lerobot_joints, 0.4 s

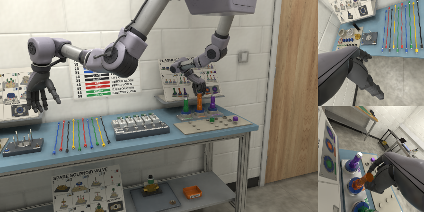R joints 17 15 57 -1 -111 157, 347 -463 1009, -3 -2 -100, -97 -25 3, 13, tips 15 27 124, 22 66 125, 5 45 63, -12 43 55, -28 40 51. L joints 17 27 85 26 -87 3, 492 451 1140, -37 -5 -93, -93 -7 37, 96, tips 15 12 123, 26 -105 124, 5 -106 125, -16 -106 122, -40 -102 103. Torso joints 780. Base. Camera -441 945 1402, 60 -75 -28, -79 -61 -3
{"right_j1.pos": 17.2, "right_j2.pos": 14.7, "right_j3.pos": 56.8, "right_j4.pos": -0.8, "right_j5.pos": -110.6, "right_j6.pos": 156.9, "right_grip.pos": 14, "right_thumb_x.pos": 15.0, "right_thumb_y.pos": 26.9, "right_thumb_z.pos": 124.0, "right_index_x.pos": 22.1, "right_index_y.pos": 65.5, "right_index_z.pos": 125.2, "right_middle_x.pos": 5.0, "right_middle_y.pos": 44.6, "right_middle_z.pos": 63.2, "right_ring_x.pos": -11.8, "right_ring_y.pos": 42.9, "right_ring_z.pos": 55.4, "right_little_x.pos": -27.7, "right_little_y.pos": 39.8, "right_little_z.pos": 50.6, "left_j1.pos": 17.5, "left_j2.pos": 26.8, "left_j3.pos": 84.6, "left_j4.pos": 26.5, "left_j5.pos": -87.3, "left_j6.pos": 2.6, "left_grip.pos": 100, "left_thumb_x.pos": 15.0, "left_thumb_y.pos": 12.0, "left_thumb_z.pos": 123.1, "left_index_x.pos": 25.9, "left_index_y.pos": -105.4, "left_index_z.pos": 124.4, "left_middle_x.pos": 5.0, "left_middle_y.pos": -106.2, "left_middle_z.pos": 125.3, "left_ring_x.pos": -16.1, "left_ring_y.pos": -106.3, "left_ring_z.pos": 121.7, "left_little_x.pos": -39.7, "left_little_y.pos": -102.0, "left_little_z.pos": 103.2, "t1.pos": 780.2, "forward.pos": 0.0, "left.pos": 0.0, "turn_left.pos": 0.0}

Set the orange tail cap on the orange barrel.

{"right_j1.pos": 15.0, "right_j2.pos": 13.5, "right_j3.pos": 59.3, "right_j4.pos": -6.0, "right_j5.pos": -108.8, "right_j6.pos": 150.0, "right_grip.pos": 17, "right_thumb_x.pos": 14.7, "right_thumb_y.pos": 24.7, "right_thumb_z.pos": 124.0, "right_index_x.pos": 22.2, "right_index_y.pos": 67.4, "right_index_z.pos": 125.3, "right_middle_x.pos": 5.0, "right_middle_y.pos": 44.6, "right_middle_z.pos": 63.1, "right_ring_x.pos": -11.7, "right_ring_y.pos": 43.0, "right_ring_z.pos": 55.3, "right_little_x.pos": -27.5, "right_little_y.pos": 39.9, "right_little_z.pos": 50.5, "left_j1.pos": 17.4, "left_j2.pos": 26.9, "left_j3.pos": 84.7, "left_j4.pos": 26.5, "left_j5.pos": -87.3, "left_j6.pos": 2.6, "left_grip.pos": 100, "left_thumb_x.pos": 15.0, "left_thumb_y.pos": 12.0, "left_thumb_z.pos": 123.1, "left_index_x.pos": 25.9, "left_index_y.pos": -105.4, "left_index_z.pos": 124.4, "left_middle_x.pos": 5.0, "left_middle_y.pos": -106.2, "left_middle_z.pos": 125.3, "left_ring_x.pos": -16.1, "left_ring_y.pos": -106.3, "left_ring_z.pos": 121.7, "left_little_x.pos": -39.7, "left_little_y.pos": -102.0, "left_little_z.pos": 103.2, "t1.pos": 780.2, "forward.pos": 0.0, "left.pos": 0.1, "turn_left.pos": 0.0}
